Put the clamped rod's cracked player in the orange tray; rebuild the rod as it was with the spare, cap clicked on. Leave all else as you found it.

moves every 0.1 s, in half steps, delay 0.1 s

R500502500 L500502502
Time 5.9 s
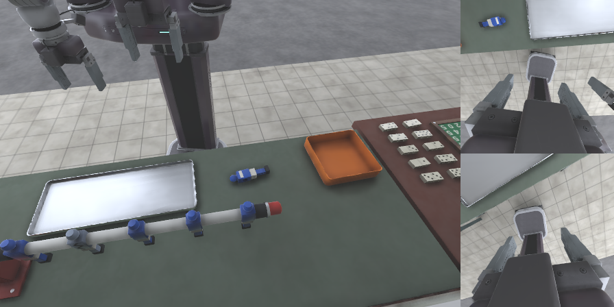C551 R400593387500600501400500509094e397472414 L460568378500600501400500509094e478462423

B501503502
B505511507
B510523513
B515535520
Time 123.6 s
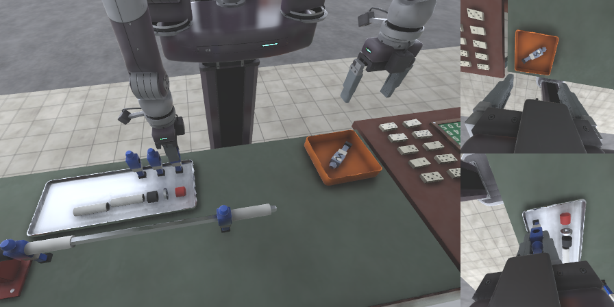C551 R461625351500600500516500401024e461499365 L583587364500600500401500484094e568470396

R543430491
R570444476
R590470466
R603490457
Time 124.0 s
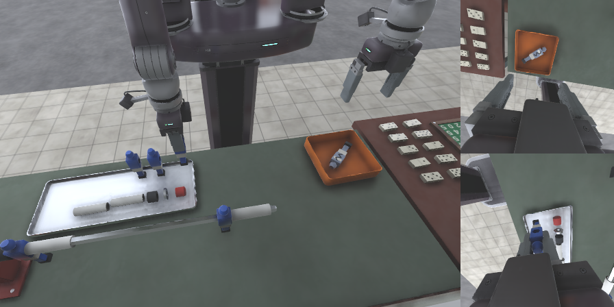C551 R472612348499600499516499401024e469489371 L583587364500600500401500484094e568470396

R605500455
R605502457
R605502457
R605502457
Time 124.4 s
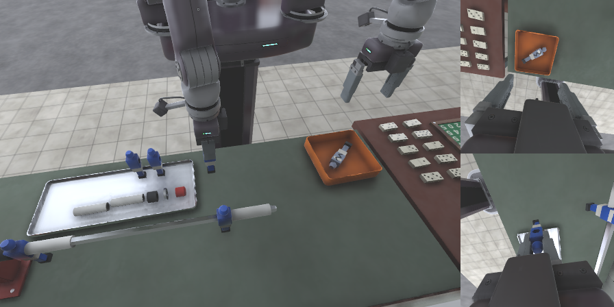C551 R493611339499600500517500401024e482492368 L583587364500600500401500484094e568470396

R605504455
R605504455
R605504455
R601504451
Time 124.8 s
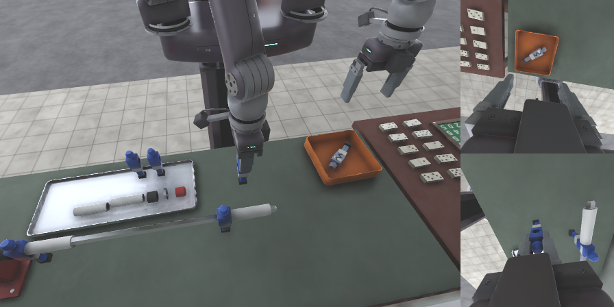C551 R515612330499600500516500401024e493500364 L583587364500600500401500484094e568470396

R594508442
R571516426
R546522417
R521522427
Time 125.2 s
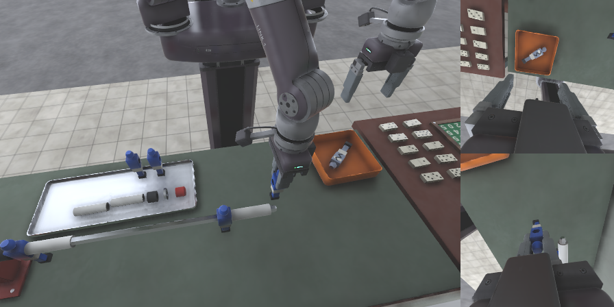C551 R531613319499600500517500401024e500508360 L583587364500600500401500484094e568470396

R507518450
R500510476
R499504492
hold
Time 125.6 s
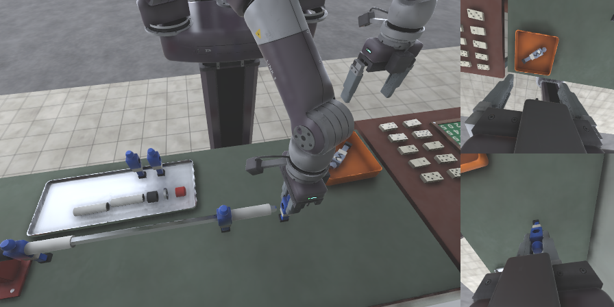C551 R534616307500600500517500401024e501518354 L583587364500600500401500484094e568470396

hold
hold
hold
R490502501
R478502501
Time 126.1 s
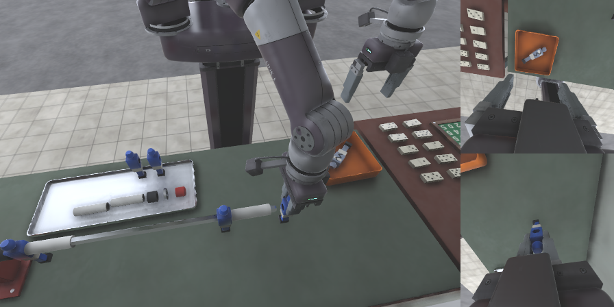C551 R533616307500600500517500401024e501518354 L583587364500600500401500484094e568470396

R472502498
R472500496
R460502495502500500500
R450500493
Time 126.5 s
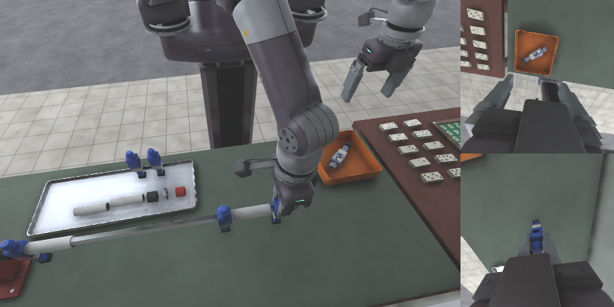C551 R528617306500600500517500401024e499517353 L583587364500600500401500484094e568470396

R452500495
R464500496
R480502499
R492502501
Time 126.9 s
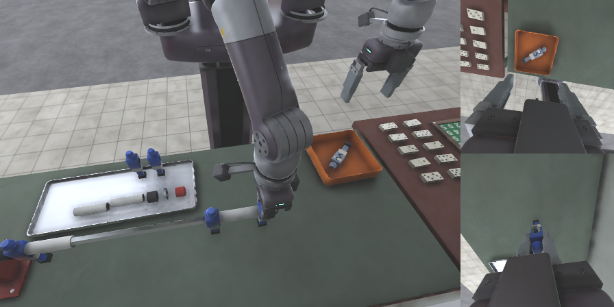C551 R519617305500600501517500401024e494514352 L583587364500600500401500484094e568470396

hold
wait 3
R498502502
hold
hold
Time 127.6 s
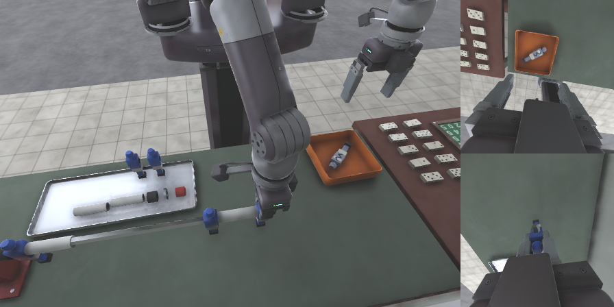C551 R519617305500600500516500401024e493514352 L583587364500600500401500484094e568470396

hold
R498502502500500500515
hold
hold
hold
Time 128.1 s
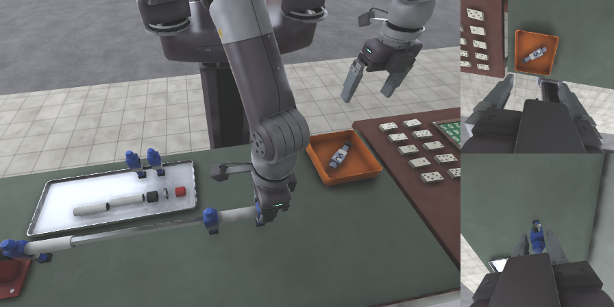C551 R519617305500600501516501401039e493514351 L583587364500600500401500484094e568470396

R500492502
R500476502
R498452504
R495428508
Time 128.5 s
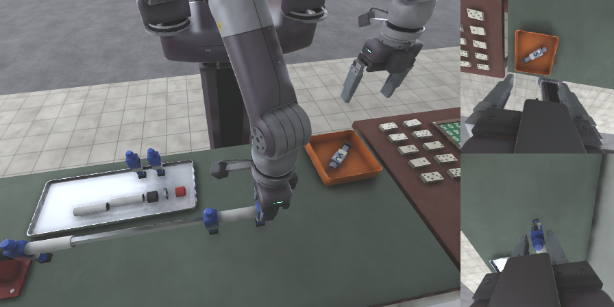C551 R519612305500600500517500401039e493511353 L583587364500600500401500484094e568470396

R486428527
R471452552
R450482567500500500503
R426508563
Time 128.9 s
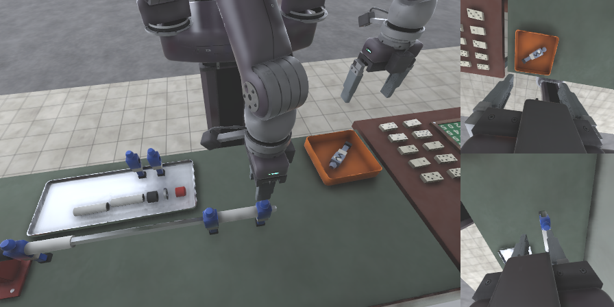C551 R515601312500600500517500401041e490500358 L583587364500600500401500484094e569470396

R409526548
R398536529
R395540517
R393540511
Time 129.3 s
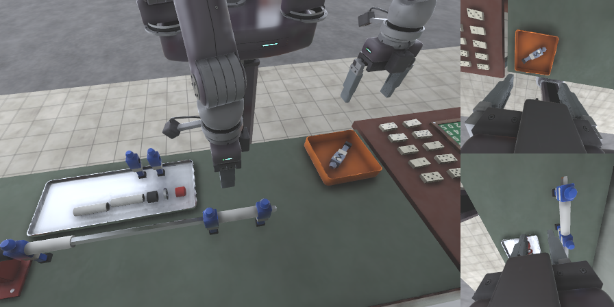C551 R493607320501600500516500401042e478495361 L583587364500600500401500484094e569470396

R393540511500498502500
R393542511
R393542511e443524490 Le500500498
R393542509
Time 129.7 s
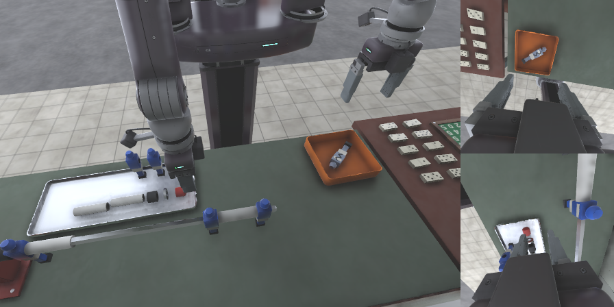C551 R472615322501600500517500402042e467498358 L583587364500600500401500484094e569470396

R393540509
R393540511
R393540511
R393542509500498504500
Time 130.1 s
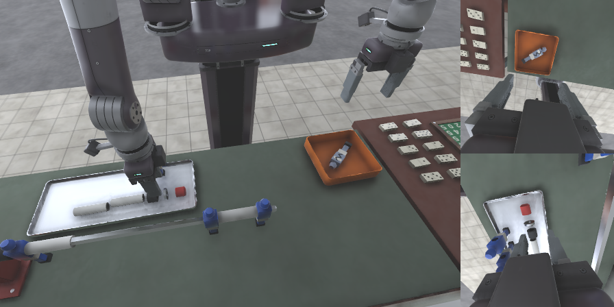C551 R450623324501600500517500402042e453504356 L583587364500600500401500484094e569470395

R399548509
R407556506
R428556505
R454548501
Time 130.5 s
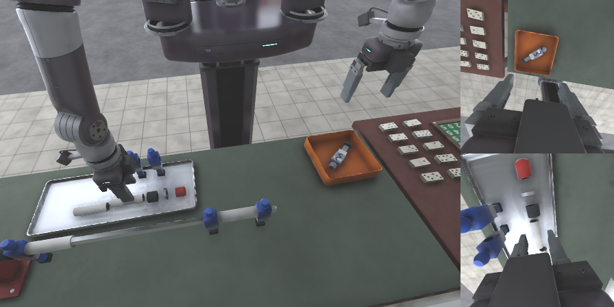C551 R432633325501600501518500402042e441513354 L583587364500600500401500484094e569470396

R476532498
R490516499
hold
hold
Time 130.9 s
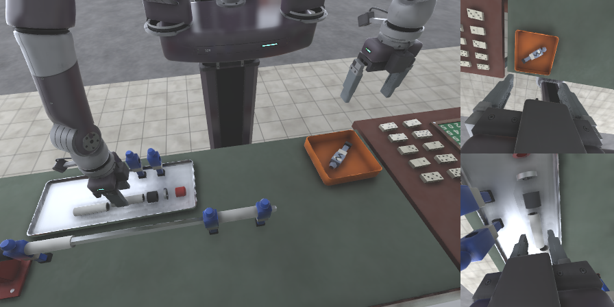C551 R429638325500600500518500402042e438517353 L583587364500600500401500484094e569470395

hold
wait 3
R502500500
hold
hold
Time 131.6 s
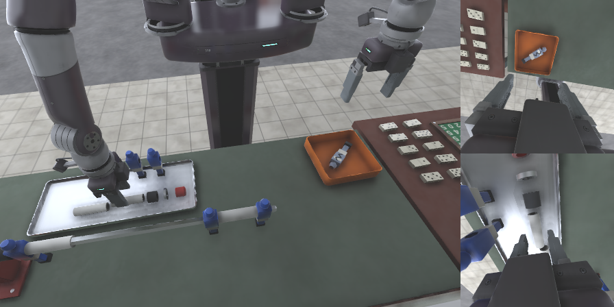C551 R429638325500600500518500402042e439517353 L583587364500600500401500484094e569470395

hold
R502518502500500500494
R502534502
R502542502
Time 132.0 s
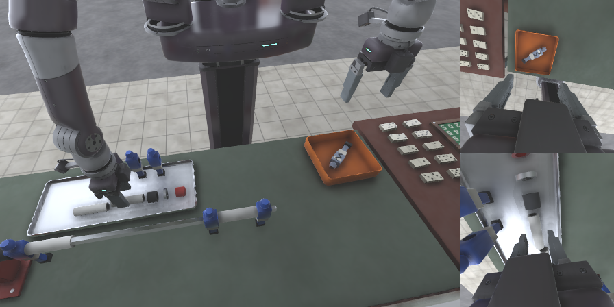C551 R430641325500600500518500402036e439520352 L583587364500600500401500484094e569470395

R502536502
R502522502
hold
R500502500
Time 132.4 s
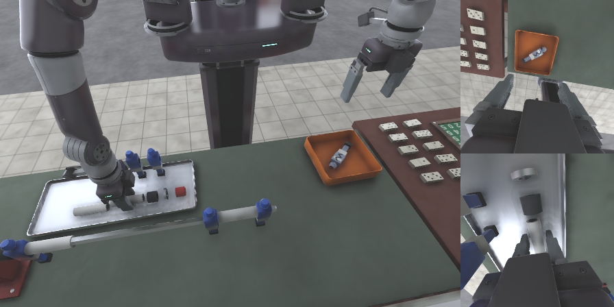C551 R430646325500600500518500402036e438524351 L583587364500600500401500484094e569470395

R500502500500500500482
hold
hold
hold
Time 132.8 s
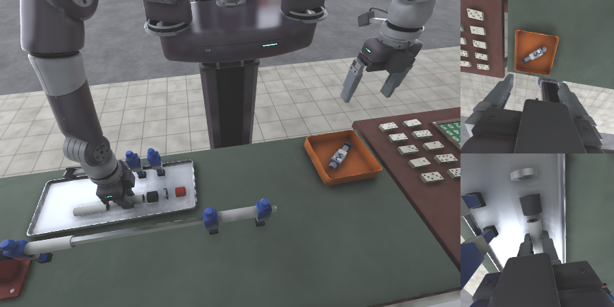C551 R430646325500600500518500402023e438524351 L583587364500600500401500484094e569470395

hold
R500500502498500500494
hold
R500502502500500500500
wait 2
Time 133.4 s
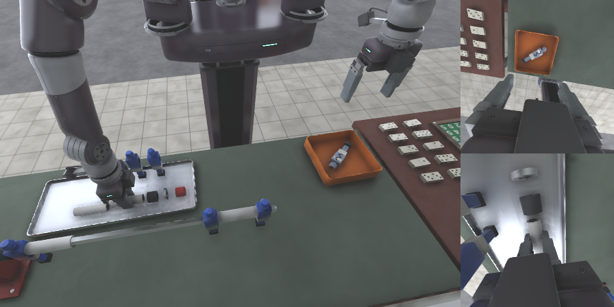C551 R430646325500600500518500402022e438524351 L583587364500600500401500484094e569470395

R502484500
R502464496
R510444475
R521434453
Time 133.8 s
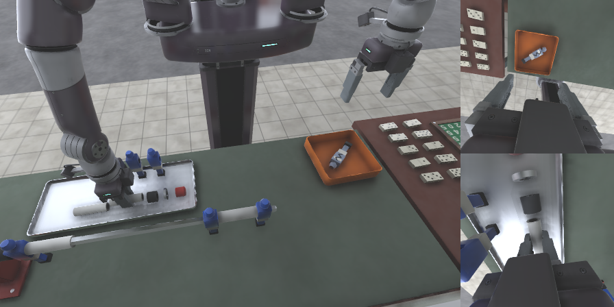C551 R430641324500600500518500402022e440518352 L583587364500600500401500484094e569470395

R546440445
R571454453
R594470474
R608482497500502498500
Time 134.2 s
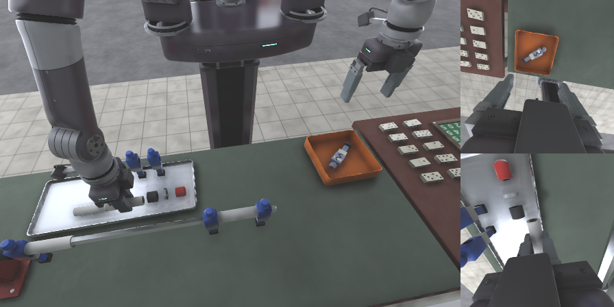C551 R441629314499600500518500402022e450512350 L583587364500600500401500484094e569470395

R616488510
R615490514
R615492512
R615492512
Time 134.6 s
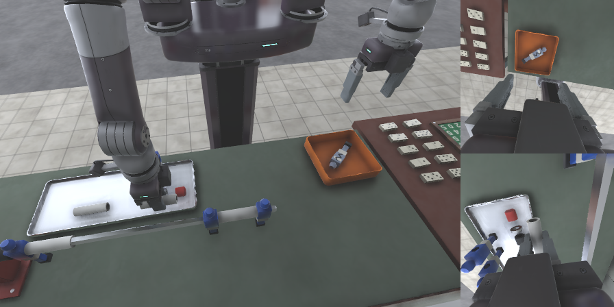C551 R464626316499600500517500402022e465509351 L583587364500600500401500484094e569470395

R615490512
R615490514
R615492514
R615492512
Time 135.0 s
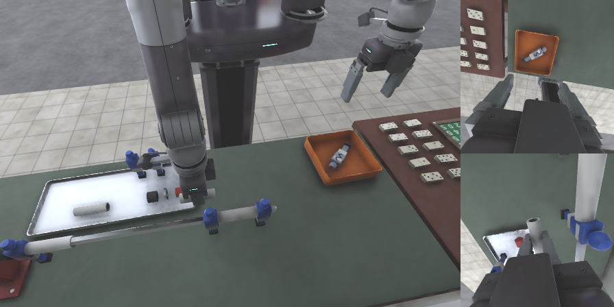C551 R485624318499600500517500402022e476507353 L583587364500600500401500484094e569470395

R617490512
R615492514500502496500
R615490514
R613492511
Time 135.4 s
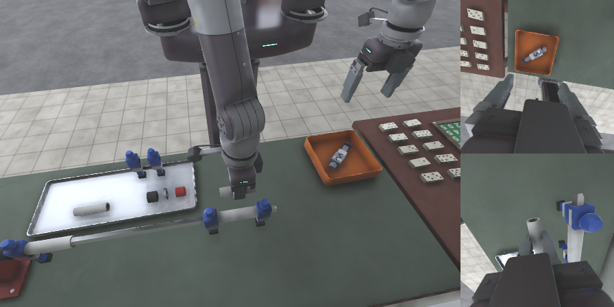C551 R511622320499600500517500401022e493509357 L583587364500600500401500484094e569470395

R614490505
R610492497
R588494468
R560496442
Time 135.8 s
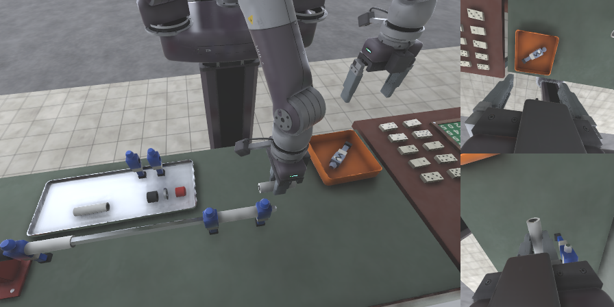C551 R534620320499600500517500401022e504515359 L583587364500600500401500484094e568470395

R530498436
R509502450
R500502472
hold
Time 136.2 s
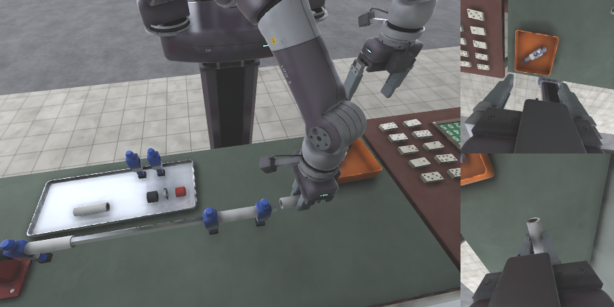C551 R540619309500600501517501401022e505523354 L583587364500600500401500484094e569470395

hold
hold
hold
hold
R490500501
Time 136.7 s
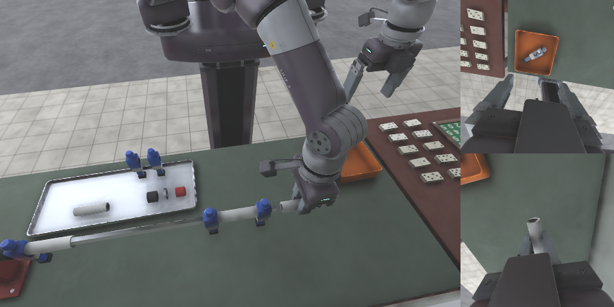C551 R540619308500600500517500401022e505523354 L583587364500600500401500484094e569470395

R482498499
R474498496
R466500496
R448502495500500502500
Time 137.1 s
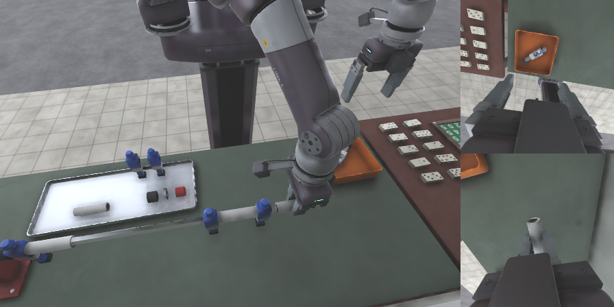C551 R535619308500600500517500401023e502520353 L583587364500600500401500484094e569470395

R428502491
R417500489
R413500488
R427502489
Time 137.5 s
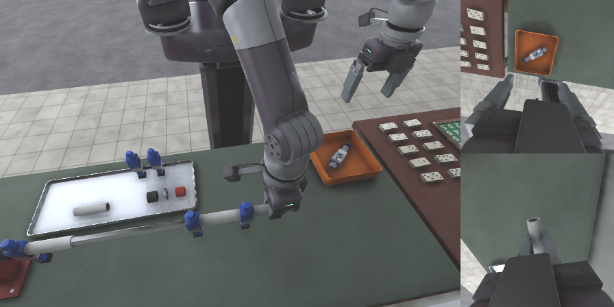C551 R522619305500600500517500401023e496517352 L583587364500600500401500484094e569470395

R446502492
R472502498
R488500501
hold
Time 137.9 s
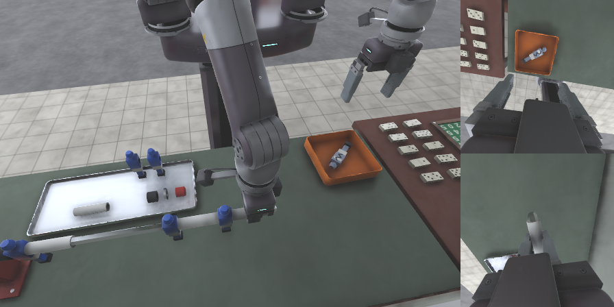C551 R512619304500600500516500401022e490514350 L583587364500600500401500484094e569470395

hold
R500502502500500500515
hold
hold
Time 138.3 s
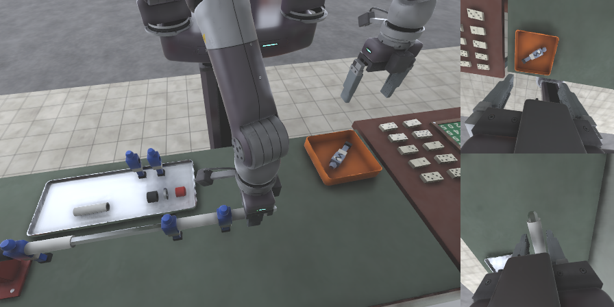C551 R512619304500600500516500401037e490514350 L583587364500600500401500484094e569470395

hold
R500498500
R500484500
R498468502
R495448512
R486438525
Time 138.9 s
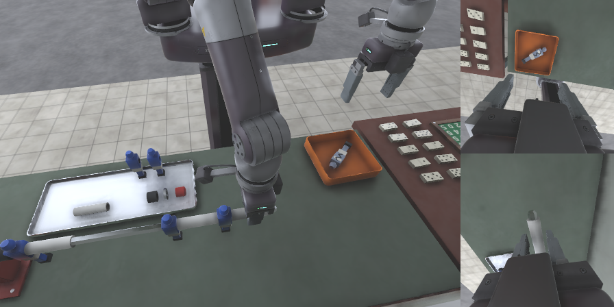C551 R512614304500600500516500401037e489509352 L583587364500600500401500484094e569470395

R473452550
R455478573500500500506
R437494580
R421500575
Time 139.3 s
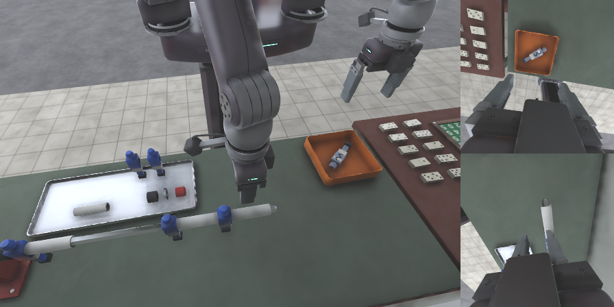C551 R506606315500600499516499401043e484497360 L583587364500600500401500484094e569470395

R411502566
R406502560
R404502558
R404502558
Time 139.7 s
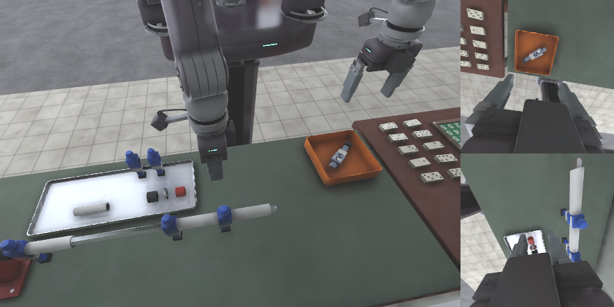C551 R488605328501600499516499401043e474489366 L583587364500600500401500484094e569470395

R404502558502498502500
R402502558
R402504558
R404506556
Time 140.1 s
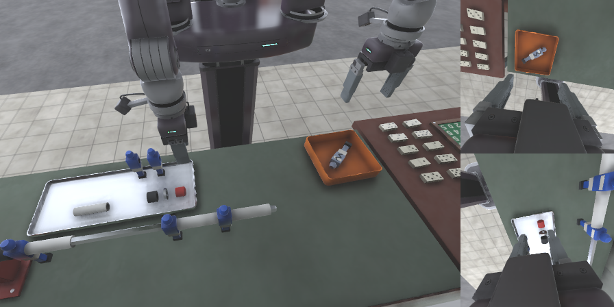C551 R468605339501600499517499402043e463485371 L583587364500600500401500484094e569470395

R409518550
R415530543
R440538528
R465534512
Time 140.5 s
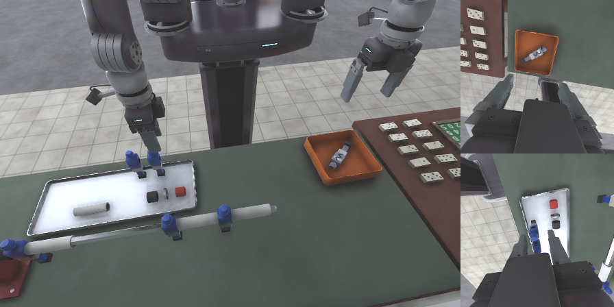C551 R452608347501600500517499401043e455486373 L583587364500600500401500484094e569470395

R486522503
hold
hold
R498502502
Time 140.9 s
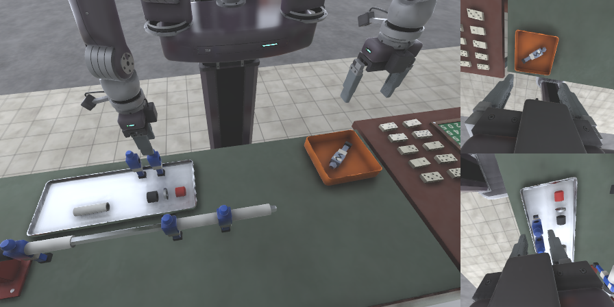C551 R448613349500600500517500402043e452489371 L583587364500600500401500484094e569470395

hold
hold
hold
R500512500500500500494
